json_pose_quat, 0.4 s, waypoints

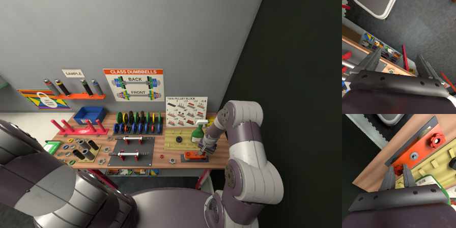R 378 -217 827, 1 0 -100, 53 85 1, 24. L 166 402 903, 0 -1 -100, -42 91 0, 94. Base. Camera 23 1 1539, 71 0 -70, 0 -100 0
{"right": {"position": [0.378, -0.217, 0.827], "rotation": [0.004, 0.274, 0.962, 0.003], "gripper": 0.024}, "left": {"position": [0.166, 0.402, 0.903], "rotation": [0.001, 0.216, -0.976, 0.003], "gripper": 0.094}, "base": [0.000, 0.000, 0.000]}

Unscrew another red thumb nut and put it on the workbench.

{"right": {"position": [0.378, -0.218, 0.826], "rotation": [0.001, -0.170, 0.985, -0.002], "gripper": 0.000}, "left": {"position": [0.165, 0.401, 0.903]}}
